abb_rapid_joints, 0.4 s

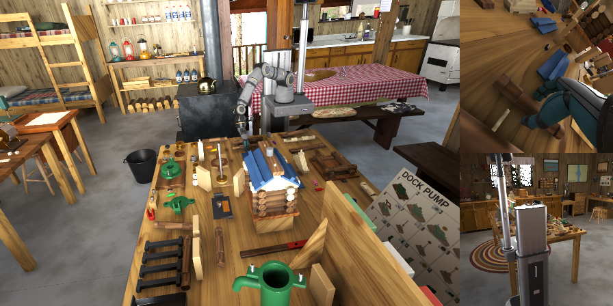R joints 56 60 10 73 23 34 -71, 452 -360 818, -18 0 -98, 98 3 -18, 44, tips 13 14 105, 18 71 106, 4 70 106. Torso joints 578. Base. Camera 1795 -574 1545, -87 8 -49, 12 99 -6
MoveAbsJ [56.3,59.9,10.5,72.5,23.0,34.3,-71.5], vmax, fine, tool0;
g_MoveTo 44.3;
Set_thumb [12.6,13.7,104.8];
Set_index [17.6,70.9,105.7];
Set_middle [3.5,70.4,105.7];
Set_torso [577.8];
Set_base [0.0,0.0,0.0];

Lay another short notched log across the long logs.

MoveAbsJ [69.0,60.3,23.1,79.9,29.1,26.5,-86.6], vmax, fine, tool0;
g_MoveTo 39.6;
Set_thumb [12.7,13.8,104.8];
Set_index [18.2,65.1,105.6];
Set_middle [3.5,66.0,105.8];
Set_base [0.0,-0.1,0.0];
